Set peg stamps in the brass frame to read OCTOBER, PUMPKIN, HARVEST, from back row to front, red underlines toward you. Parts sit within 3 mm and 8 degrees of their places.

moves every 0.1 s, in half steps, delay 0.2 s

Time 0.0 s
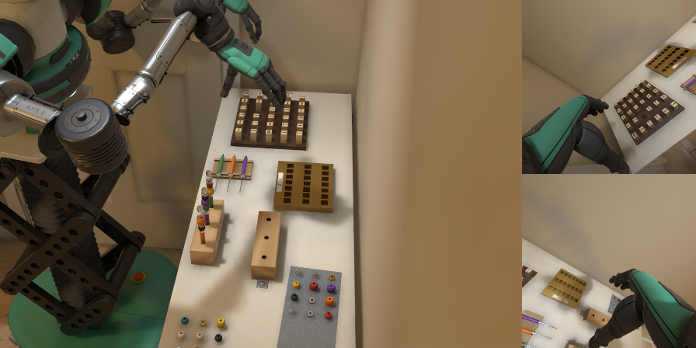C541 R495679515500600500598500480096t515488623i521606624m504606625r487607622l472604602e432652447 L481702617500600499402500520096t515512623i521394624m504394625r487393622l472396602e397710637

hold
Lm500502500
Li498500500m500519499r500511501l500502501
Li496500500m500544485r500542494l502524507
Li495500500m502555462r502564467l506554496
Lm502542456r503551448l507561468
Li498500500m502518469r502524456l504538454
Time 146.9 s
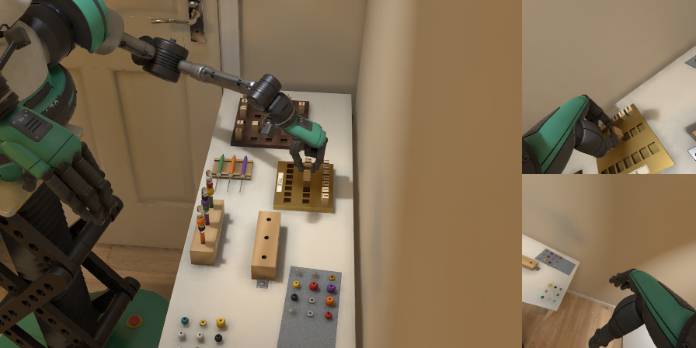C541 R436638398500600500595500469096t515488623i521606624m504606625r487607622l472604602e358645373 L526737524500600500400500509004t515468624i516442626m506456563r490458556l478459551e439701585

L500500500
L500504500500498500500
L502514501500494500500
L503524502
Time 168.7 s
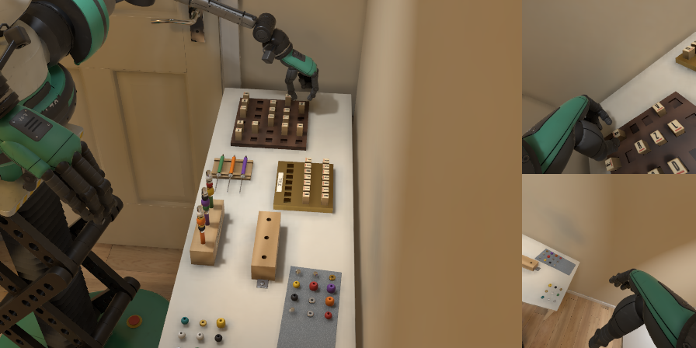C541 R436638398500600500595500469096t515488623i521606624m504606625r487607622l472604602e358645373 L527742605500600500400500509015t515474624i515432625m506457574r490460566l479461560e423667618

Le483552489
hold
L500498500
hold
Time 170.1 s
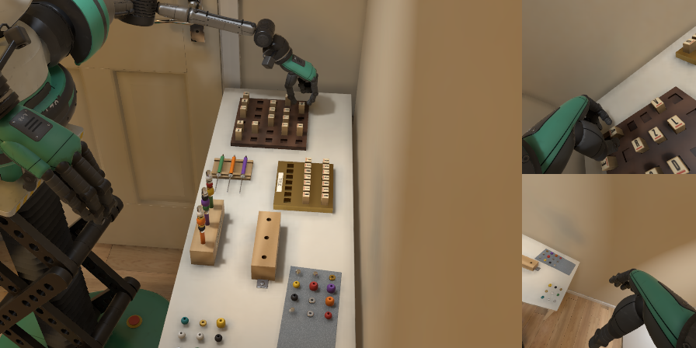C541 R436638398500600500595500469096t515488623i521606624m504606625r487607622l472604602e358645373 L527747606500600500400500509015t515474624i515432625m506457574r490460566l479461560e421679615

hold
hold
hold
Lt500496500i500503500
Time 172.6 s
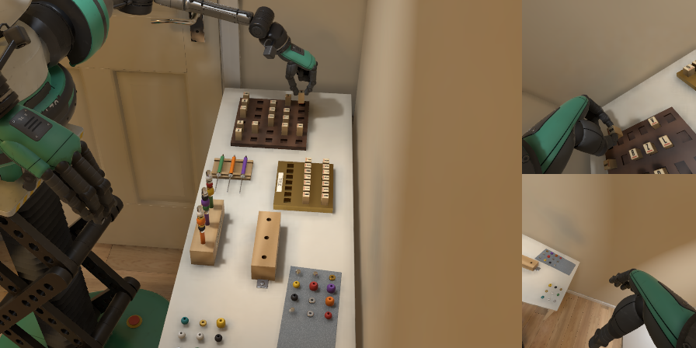C541 R436638398500600500595500469096t515488623i521606624m504606625r487607622l472604602e358645373 L524733594500600500400500491003t515466624i516440625m507456565r490459558l479461552e420672617

L488500426500434500500m500499499r499499499l500499499
L491500433498434499500
L491500435498434499500
L490502437500434500500r500498499l500499499
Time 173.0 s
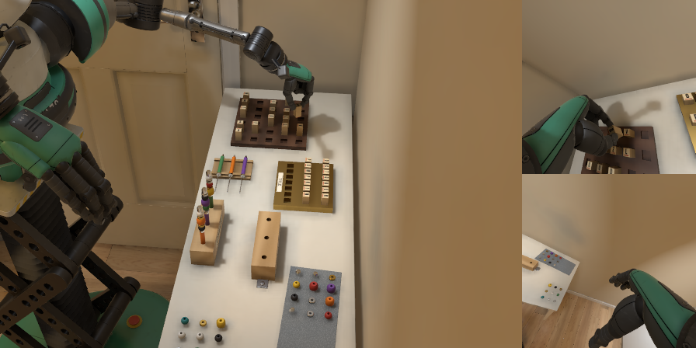C541 R436638398500600500595500469096t515488623i521606624m504606625r487607622l472604602e358645373 L522732578500600500414500449003t515466624i516440625m507456563r490459556l478459551e426684610

L488502436501434503500
L488502433501434503500
L490502437499444502500
L493504451499462502500
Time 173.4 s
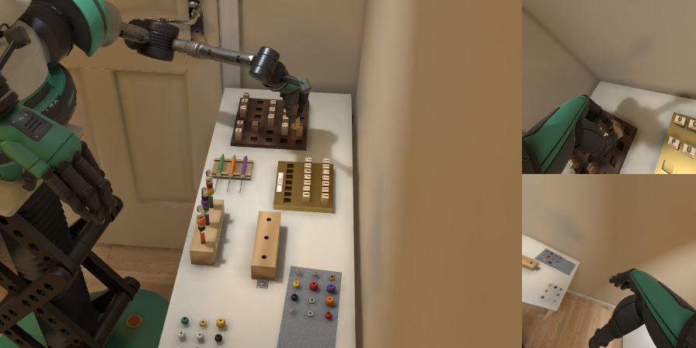C541 R436638398500600500595500469096t515488623i521606624m504606625r487607622l472604602e358645373 L520732565501600500446500416003t515466624i516440625m507455563r490457556l478458550e437696593

L492504464501474503500e526504462
L497500460500480500500e540466492
L496500462500480500500e554424520
L493502470499478502500e552418519
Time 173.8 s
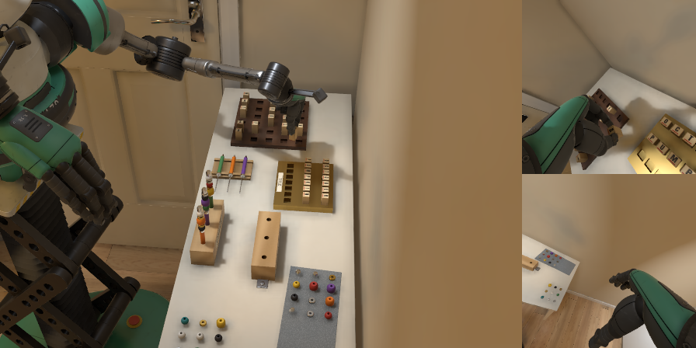C541 R436638398500600500595500469096t515488623i521606624m504606625r487607622l472604602e358645373 L519732555501600500467500406003t515466624i516440625m507455563r490457556l478458550e444697584

L488512462498474503500e548432495
L486520439498472503500e549446467
L490522441499476502500e542462460
L493522462500484500500e524484470
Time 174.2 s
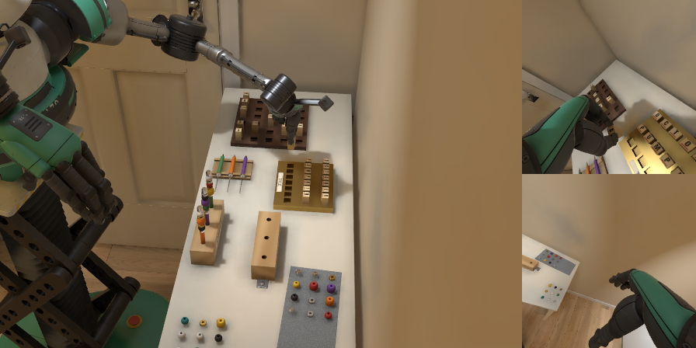C541 R436638398500600500595500469096t515488623i521606624m504606625r487607622l472604602e358645373 L517734546500600500484500401003t515466624i516440625m507455563r490457556l478458550e455683583

L496518483499492502500e510498485
hold
L500502500
hold
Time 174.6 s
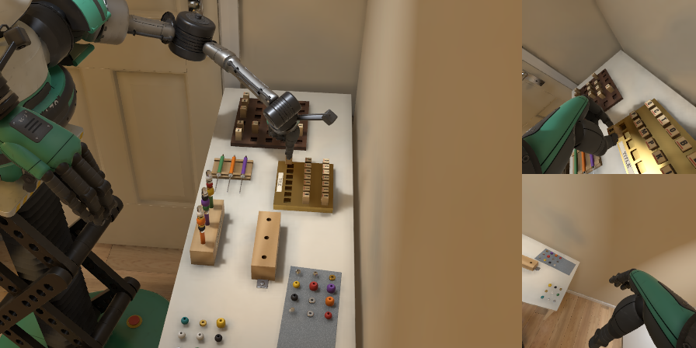C541 R436638398500600500595500469096t515488623i521606624m504606625r487607622l472604602e358645373 L516737541500600500492500400003t515466624i516440625m507455563r490457556l478458550e458681579

hold
L502500501
L507500504
L507504504
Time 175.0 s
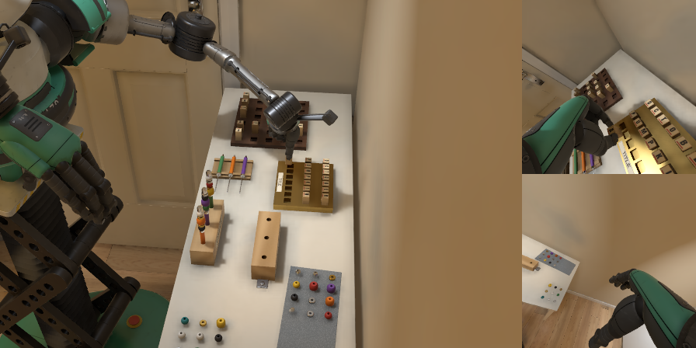C541 R436638398500600500595500469096t515488623i521606624m504606625r487607622l472604602e358645373 L516737541500600500491500400003t515466624i516440625m507455563r490457556l478458550e458681579

L503512502
L500520500
L500524500
L500526500
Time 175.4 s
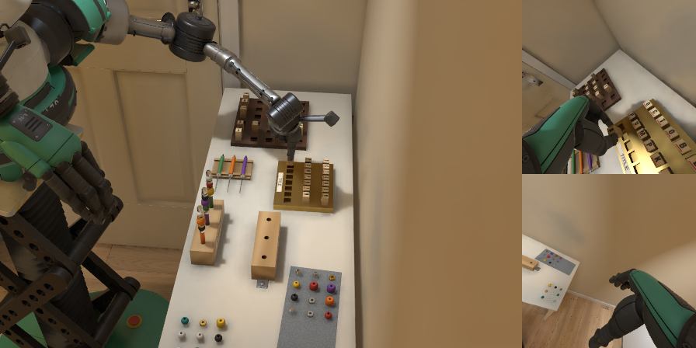C541 R436638398500600500595500469096t515488623i521606624m504606625r487607622l472604602e358645373 L517740541500600500491500400003t515466624i516440625m507455563r490457556l478458550e458681578

L500524500
L500518500
L500514500t502486495i502513496
L499510502
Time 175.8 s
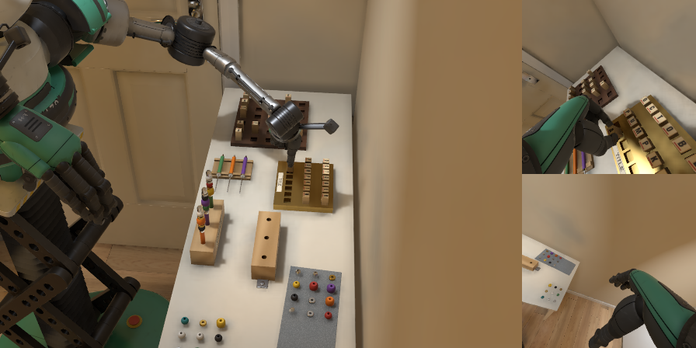C541 R436638398500600500595500469096t515488623i521606624m504606625r487607622l472604602e358645373 L517745541500600500491500400003t515466624i516440625m507455563r490457556l478458550e458683577

hold
hold
Lt502488496
L500502500t501494498i501507498
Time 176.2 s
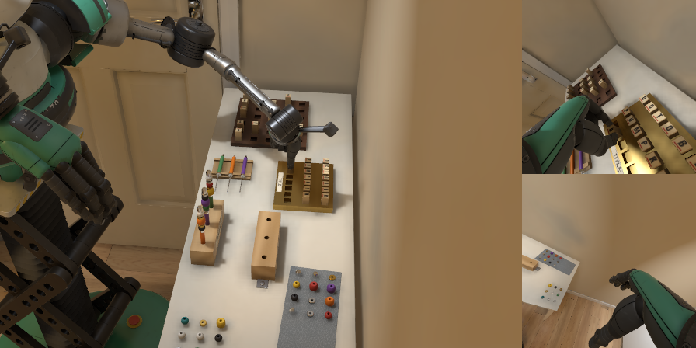C541 R436638398500600500595500469096t515488623i521606624m504606625r487607622l472604602e358645373 L517746541500600500491500400003t516465624i515439625m507455563r490457556l478458550e457684577

L500506500t499500500i500499500
L498508499t500501500
L498506499t500501500i500498500
Lt500502500i499498500
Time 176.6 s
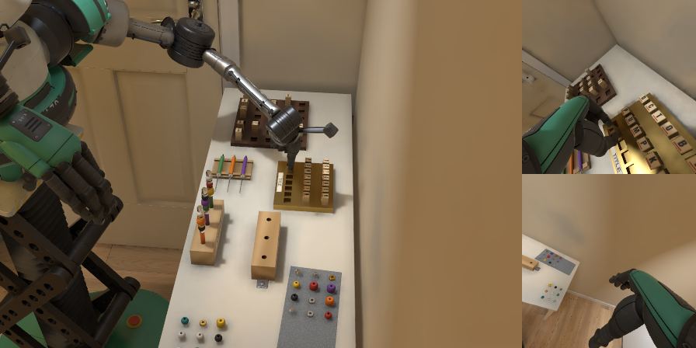C541 R436638398500600500595500469096t515488623i521606624m504606625r487607622l472604602e358645373 L517747541500600500491500400005t515467624i515438626m507455563r490457556l478458550e457684577

Lt500503500i499497500
L500498500t500505500i500497500m500500502r500501502l500500503
L500496500m500501507r500502506l500501503
L500482500m500501505r500501505l501502506
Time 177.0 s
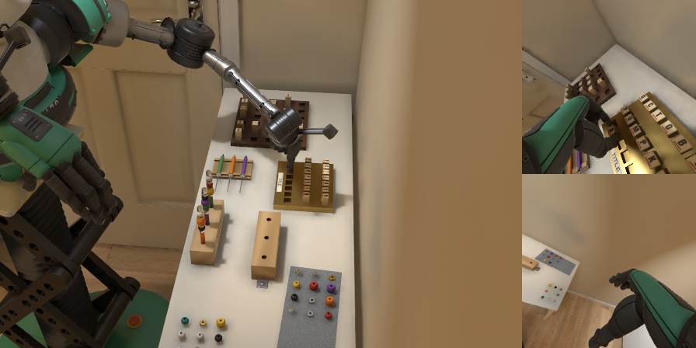C541 R436638398500600500595500469096t515488623i521606624m504606625r487607622l472604602e358645373 L517747541500600500491500400010t515470624i515435626m507455563r490457556l478458551e457684577

L498468503m500502505r500503505l501501503
L489458514500508500500m500502504r500502504l501502503
L478458531501520498500l501501503
L464468550499536497500m500500502r500500502
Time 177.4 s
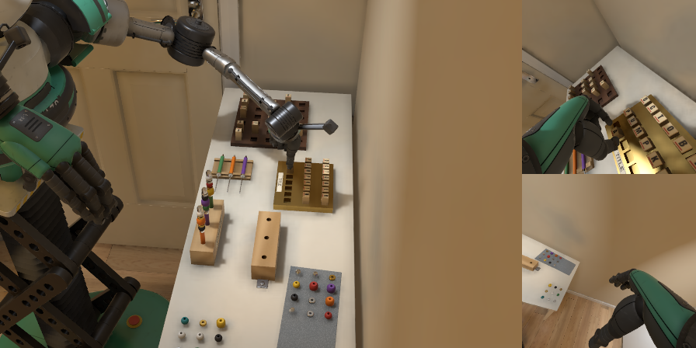C541 R436638398500600500595500469096t515488623i521606624m504606625r487607622l472604602e358645373 L516742542500600500489500401012t515472624i515434626m507458570r490461563l479460556e457682579

L452480564500550500500m500499502e448456605
L451490563500560500500r500499501l500500501e439448604
L457496553500562500500r500499501l500500501e436446590
L462500545501562503500m499499501
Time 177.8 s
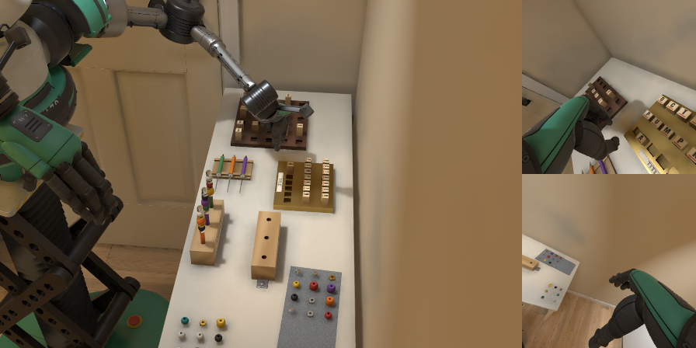C541 R436638398500600500595500469096t515488623i521606624m504606625r487607622l472604602e358645373 L508737554501600500458501409012t515472624i515434626m507458573r490460565l479461559e447674599

L467498541502562501500m499499501r500500501
L468498539500562500500
L468498539498562499500
L469498542500562500500
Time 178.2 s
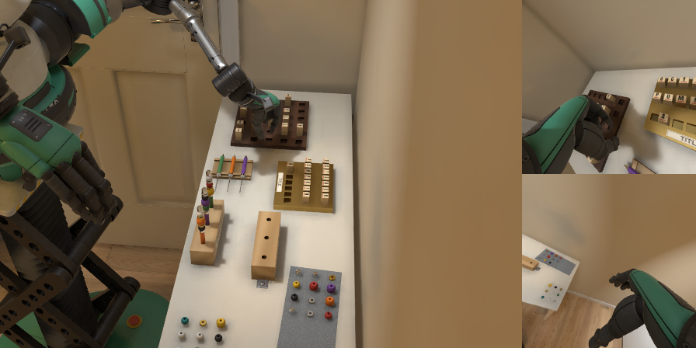C541 R436638398500600500595500469096t515488623i521606624m504606625r487607622l472604602e358645373 L501737563500600501423501436012t515472624i515434626m506457574r490460566l479461559e434663613

L466500542500564500500
L463500548499564502500
L459502554497560501500
L455508559498552499500
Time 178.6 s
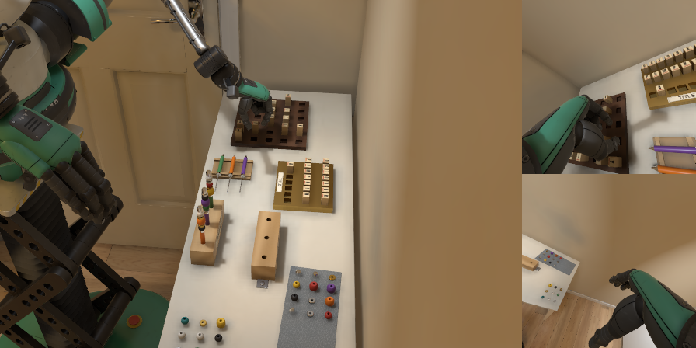C541 R436638398500600500595500469096t515488623i521606624m504606625r487607622l472604602e358645373 L494738572500600501403500476012t515472624i515434626m506457574r490460566l479461559e419648621

L455516557498542499500
L469520542500528500500
L483520523499514502500
L496514507
